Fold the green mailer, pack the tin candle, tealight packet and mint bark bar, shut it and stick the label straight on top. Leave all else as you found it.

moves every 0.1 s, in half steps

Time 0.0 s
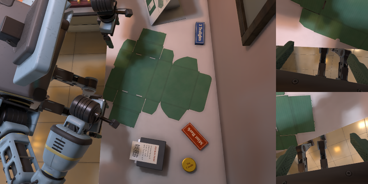C571 R449707288500600500479501402110e408666223 L459705384500600499480499402110e451662459

hold
R500496500 L500496500
R500486500e507510501 L500486500e510510497
R500470500e512510501 L500472500e515510494
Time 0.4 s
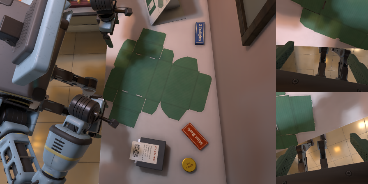C571 R449705288500600501480501402110e408667223 L459702384500600499480499402110e452663459

R500460500e511498503 L500460500e512498493
R500454500499500498500e509488504 L498454501499500498500e510490493
R500452500e507480505 L498452501e506482494
R500452500e505474504 L500452500e503474494
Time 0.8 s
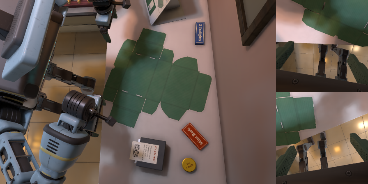C571 R449694288501600500480501402110e410664224 L459692384501600499480499402110e454661457

R500458500e503472505 L502456499e502472495
R500460500e500472504 L500460500e502474495
R500458500e500472504 L498460501e500472496
R500454500e500468504 L500456500e500468496
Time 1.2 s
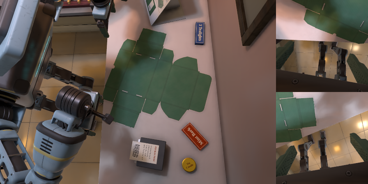C571 R449684288501600500480501402110e411658226 L459682384501600499480499402110e454654456

R498456501e498466505 L500454500e500466496
R500458500499500498500e497466506 L500456500e495468496
R500458500e497468506 L500458500e495468496
R500458500e497468506 L500460500e493470495
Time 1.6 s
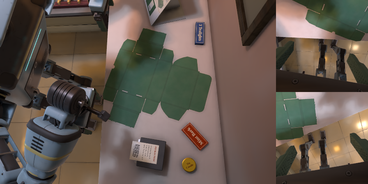C571 R449674288502600500480501402110e410650227 L459672384501600499480499402110e454647455

R500464500e495472507 L500464500e494472497
R500478500501500502500e495480507 L500476500e492480498
R502492499e498498505 L502492499501500502500e497498495
R502502499501500502500e503508505 L502502499e502510495
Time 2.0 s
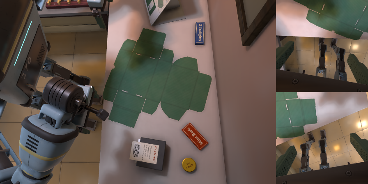C571 R449670288501600501480501402110e409646228 L459668384500600500480500402110e453643454

hold
L500496500
L500496500500500500500
L500498500
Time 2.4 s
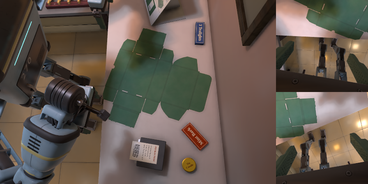C571 R449671288500600501480501402110e409647228 L459668384500600500480500402110e453644454

R509514504500502500476e501494502 L520516503500502500477e494494510
R527544513498506501500e502486504 L556544511500504500500e486486521
R543572516498508501460e506480508 L584566516500506500462e488494520
R553590515500508500473e513498511 L592578519500506500500e496518509
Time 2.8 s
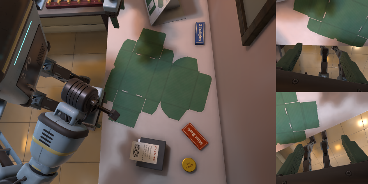C571 R456682291499600500475500403070e410645230 L472679386500600500476500403072e451643457

R558602510500506500468e521528518 L591584517500506500475e504536500
R559604509499506498500e526544523 L589584514499506498500e507536492
R558604507499506498477e525548525 L587586514500506500484
R560602506501506497500e529548532 L585586515
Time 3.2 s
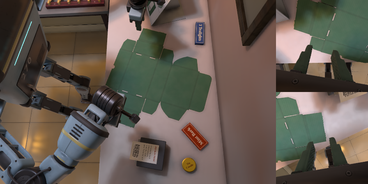C571 R469705293500600499471499404027e416653235 L492698390499600500472500404039e453651455

R563604507502506499479e528550535 L583590515499504498484
R563604507500506500500e530550543 L583592515499506498500
R566600508499506498487e529548550 L582592513499506498484
R568600509e529548559 L577594513500506500500
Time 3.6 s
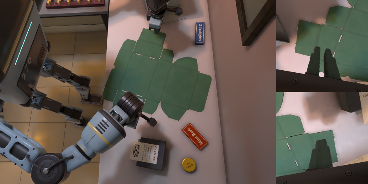C571 R483728294500600500466499406000e422663244 L510718393499600500468499405008e456659448

R551578507500502500500 L575598512500504500490
R524536503 L572602511499502498500
L551580507499502498500
L522536502
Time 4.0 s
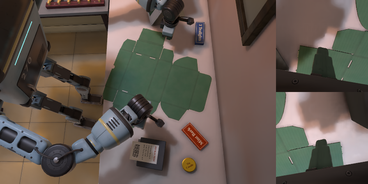C571 R488735295499600499466499406000e425669251 L524736396499600500466500406000e459668435

L506506499
hold
hold
R509542516 L500542487
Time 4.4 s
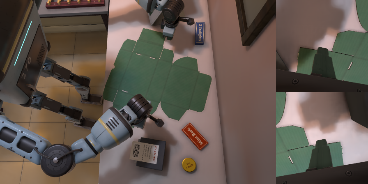C571 R488736295500600500465500406000e425668251 L524737395500600500466500406000e459669434

R513578529 L498576476
R510568522 L497566481
R506532506 L502530495
R502518504 L498518496
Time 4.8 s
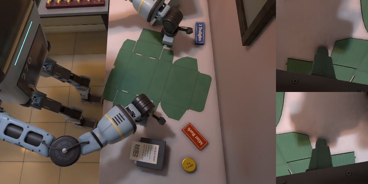C571 R490748299499600500465499406000e427675258 L524749392500600500466500406000e459675429

R500518504 L497516495
L497512495
hold
hold
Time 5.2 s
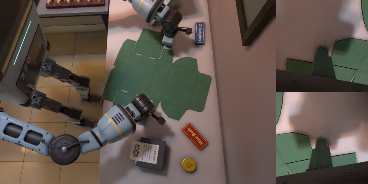C571 R490749299500600499465499406000e427676259 L524749392501600500466501406000e459676428

R505504518 L493508483
R510498531 L489500472
R510484531 L491484471e505486497
R506468515e508478502 L495468482
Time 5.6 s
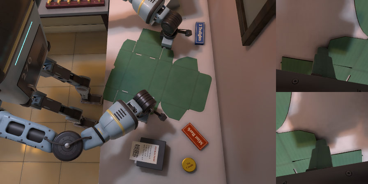C571 R492747302499600498465498406000e428676262 L523747389500600501467501406000e459675428

R506454520 L492454477
R508452528 L488454470
R511456537 L487458464
R510470536 L489470467
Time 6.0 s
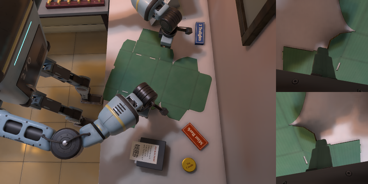C571 R493737307499600498465498406000e430670263 L521737385500600501467501406000e460670429

R496502497 L502502504
R483532459 L516534542
R484554457 L516554542
R492556477 L510554522
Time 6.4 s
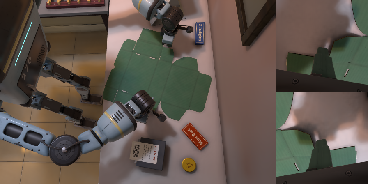C571 R491745301499600500466499406000e428673259 L523745391500600500466500406000e459673430

R496536493 L500538509
R499512498 L499512503
R500500500
Re502492499
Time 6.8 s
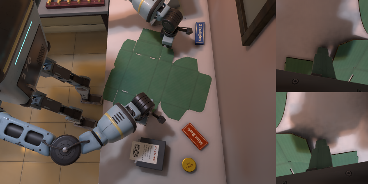C571 R490748300500600500466500406000e427676259 L524748391500600500466500406000e459675429

L500502500
hold
hold
hold
R506490515 L496490484
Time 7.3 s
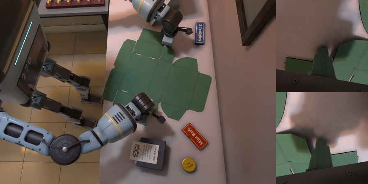C571 R490748300500600500466499406000e428675259 L524748391500600500466500406000e459675429

R511478528 L493478470
R512462530 L492462468500502500500e507476496
R511452528 L489452472
R515452540 L486450462
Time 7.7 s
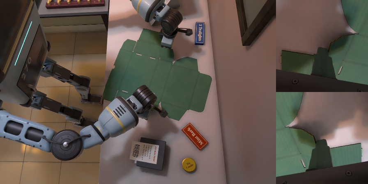C571 R493740306500600500466499406000e430671263 L522740385500600500466500406000e460671428

R516460543 L484458457
R520474555502500499500 L480472445498500501500
R524492562505502497500 L476492438495500503500
R522518563511500494500 L478518437488500504500
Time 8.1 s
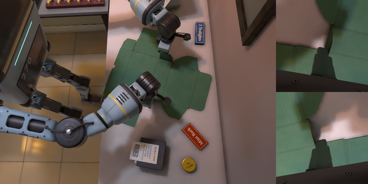C571 R497734318500600501465501406000e434669273 L517734374499600498466498406000e461669425

R521538557515500494500 L479536441485500506500
R517552545519500492500 L482550453481500508500
R513554534519500492500 L487554466481500508500e492530486
R507542517512500496500 L493542483488500504500
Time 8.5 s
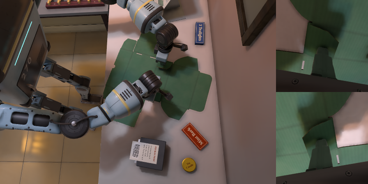C571 R501744328505599514466515407000e433676280 L513744363494599486466484407000e460676420

R503524505 L497522495496498500500
R500510500502496499500 L495510503498494501500
R501504502500490500500 L490504507500492500500
R501502502500488500500 L489502508502490499500
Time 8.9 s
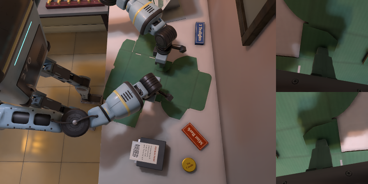C571 R501747329505599516469517407000e433678282 L512747363494598483469482406000e459677422

R502502504500488500500 L489502508500488500500
R502502504500488500500 L489502508500488500500
R502504504500488500500 L489502508501488502500
R501504502500490500500 L490502507501488502500
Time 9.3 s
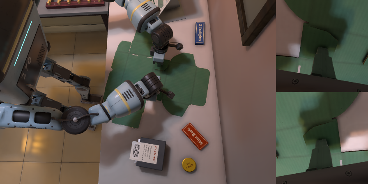C571 R502747330504598517478517404000e433678284 L509747365496598483478482404000e458678427

R502498499498490501500 L491496509502490499500
R500468487494494501500e507474487 L497466520506494499500
R496434471489498501500 L506434533511498499500
R490426448488500502500 L510426549512500498500
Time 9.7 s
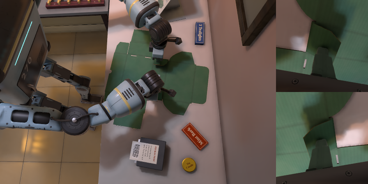C571 R501740327503599513482513402000e434673281 L509740369498599487483486402000e459673432

R486442432486500503500 L511442567515500499500
R486462419484500504500 L516464580517500498500e498466538
R486482419484500504500 L517484582517502498500e494474535
R490496448490500503500 L510496552
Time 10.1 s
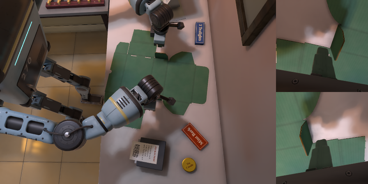C571 R498731310500600501482501402000e433668268 L512731386499600499482499402000e458667440

L504498516
R499500498498500501500
hold
hold
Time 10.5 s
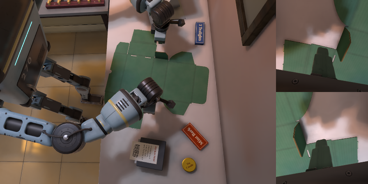C571 R498731308500600499482499402000e433667267 L512731388499600500482500402000e458666440

R477500494 L483500516
R439502483500502500500e474498430 L458502541502502499500
R411504478500504500500e463498411 L437504556
R397506482e456502414 L424506557499502498500
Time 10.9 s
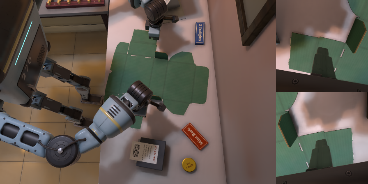C571 R486731305500600499481499402000e428667255 L504731395500600500481500402000e453666451

R393514491500502500500e457510428 L415514553500502500500
R394522502e461514444 L407520543
R393530512e466518457 L403528534
R395528516501500502500e470518466 L401528528
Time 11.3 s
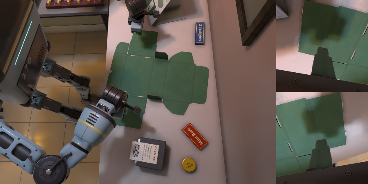C571 R463736305501600499480499402000e419670242 L483736405500600500480500402000e442666467

R407536518e477524478 L411536520500502500500
R434556522e487534498 L433556506
R466560521 L459560495
R487542514 L482544492
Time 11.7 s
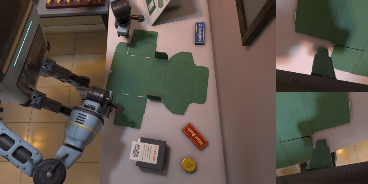C571 R448746309500600499480499402000e416676240 L468746407500600500480500402000e437670473

R499522512 L496522488
R503508523 L497506477
R506496528 L495494473
R505478518 L497478481
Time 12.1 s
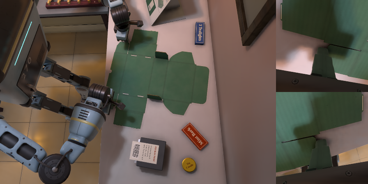C571 R448749313500600499480499402000e418678244 L466748402500600500480500402000e439672470

R504464512 L498466488
R503458514 L498458488
R504458520 L496460480
R505462527e518478517 L497462472
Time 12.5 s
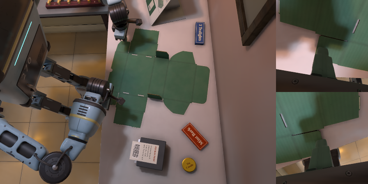C571 R449740317500600499480499402000e420675246 L466740399500600500480500402000e440670469

R505476513 L497476486
R497506472 L504506529
R487536446 L511536555e473496530
R489556458 L507556539
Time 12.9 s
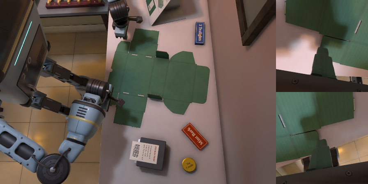C571 R448741313500600499480499402000e418674243 L467741403499600500480500402000e438669472

R495554482 L502554517
R499530494 L501532506
hold
R500500500
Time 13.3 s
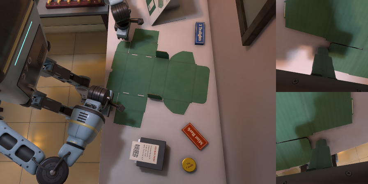C571 R448748311500600499480499402000e416678242 L467748405499600500480500402000e437671472

hold
R501500506 L501500497
R503500523500502500500 L499500489
R505492534 L496490484
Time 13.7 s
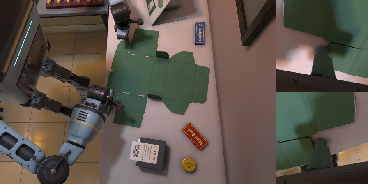C571 R448748313500600499479499402000e417678243 L467748404499600500480500402000e438671471

R504470529 L497470481500502500500
R506454524e518476513 L498454479
R507452526e520474516 L493452474500500500500
R508458532e521480523 L492456468
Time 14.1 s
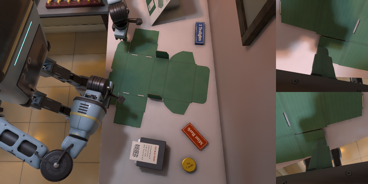C571 R449740319500600499479499402000e421675247 L466740399500600500479500402000e440669470

R509464543 L491464457
R511476551502500499500 L490476448498500501500
R512494557506500499500 L488494443496500500500
R513512559511500499500 L487512441492500502500e522512465
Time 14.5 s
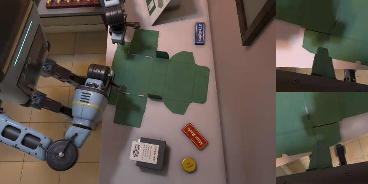C571 R451734330500600501479501402000e426674256 L464734389500600499479499402000e445670463

R513530554514500497500 L488530443486500503500
R512542548516500496500 L490540451481500503500
R506548537518500495500 L491548462481500503500
R504544525516500496500 L496544475484500504500
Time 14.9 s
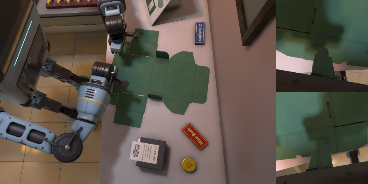C571 R454743341503599513479513403000e426681261 L461743378497599487479486403000e447675459

R503532510 L498532488
R501518502 L498518496
R496508497e500498496 L495508498499498498500
R495502496500498500500 L492502498
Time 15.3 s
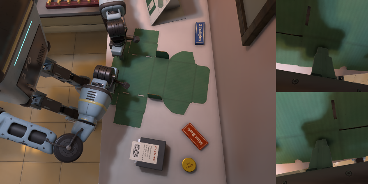C571 R454748342503599516479517404000e425684260 L461747376496598483480483404000e446678458

R494498494 L491498496500498500500
R494500494500498500500 L493500495
R495500496 L493500495500498500500
R494500497500498500500 L492500498
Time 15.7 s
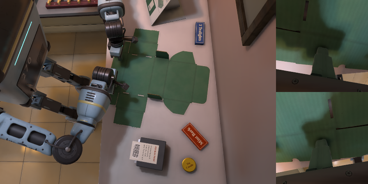C571 R453748341503599516480517403000e425683259 L459747375497598483481483403000e446679458

R494500497500496500500 L492500498500498500500
R494488489 L495486503503496501500
R495454478494500501500 L500454516506498499500
R494428463488500502500 L506430536510500497500e501454520
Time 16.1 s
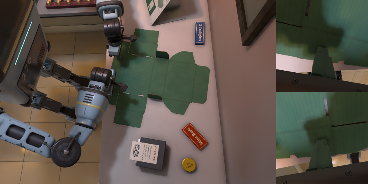C571 R452743338503599515482515403000e424681257 L458743376497599485483485403000e446677459

R490432447486500503500 L511432555514500497500
R487450430484500504500 L514450572517500498500
R485470417484500504500e484464454 L515470583517500498500
R485486426486500503500e482472458 L514486577515500499500
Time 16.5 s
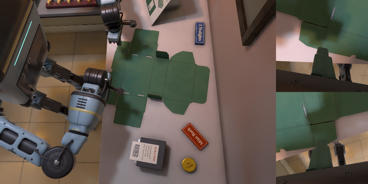C571 R449731323501600503482503402000e423672248 L460731391500600496483496402000e442668467

R492496459 L507496542
hold
hold
hold
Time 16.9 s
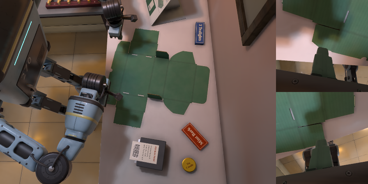C571 R448731318500600500482500402000e421670245 L461731397500600500483500402000e441666470

hold
R497524481500502500500 L519530535500504500500
R495552462500504500500 L535560565500506500500
R495574466500504500500 L530576556500504500500
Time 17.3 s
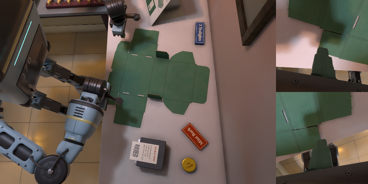C571 R447737314500600500480500402000e418673242 L465737404499600500480500402000e437667473

R499578480500504500500 L518574529
R500560491 L507556510500502500500
R501532502 L501530497
R502510504499500498500
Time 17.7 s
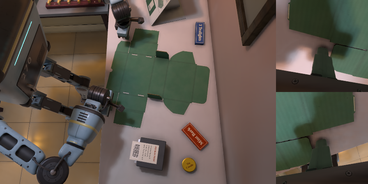C571 R447749312500600500478500402000e416679242 L468749407499600500479499402000e436672473

R501502502 L499502498
R500502500
hold
hold
L501502502
L501504502
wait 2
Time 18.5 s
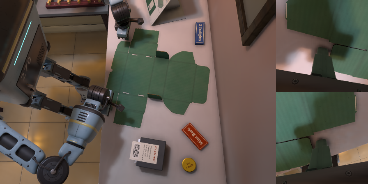C571 R447749312500600500478500402000e416679242 L467750407500600499479499402000e436672473

R504502516e512498514 L497504486e512498489
R509500529e520498525 L495500473
R507486526 L495486473
R504470516 L498468483
